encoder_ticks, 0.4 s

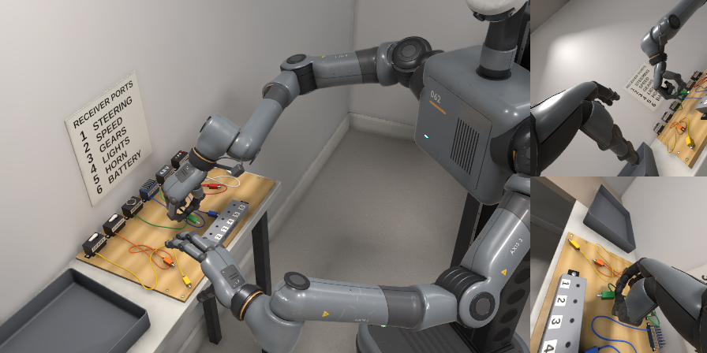R joints 59 54 -58 94 47 -64 41, 703 -184 61, 5 -13 -99, 98 22 2, 0, tips 18 39 108, 24 52 110, 6 44 67, -13 41 60. L joints 43 24 -6 72 108 -53 -83, 741 67 151, 54 -68 -50, -3 58 -82, 96, tips 17 13 122, 29 -106 123, 6 -107 125, -18 -107 121. Torso joints 573. Camera 842 789 929, -26 -74 -62, -93 37 -5
2714,2660,1387,3113,2581,1325,2511,0,18,39,108,24,52,110,6,44,67,-13,41,60,2535,2322,1983,2868,3278,1442,1103,96,17,13,122,29,-106,123,6,-107,125,-18,-107,121,573

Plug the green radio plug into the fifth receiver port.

2714,2688,1335,3234,2370,1217,2609,0,18,44,106,23,46,106,6,45,65,-13,42,59,2535,2322,1983,2868,3277,1442,1103,96,17,13,122,29,-106,123,6,-107,125,-18,-107,121,573
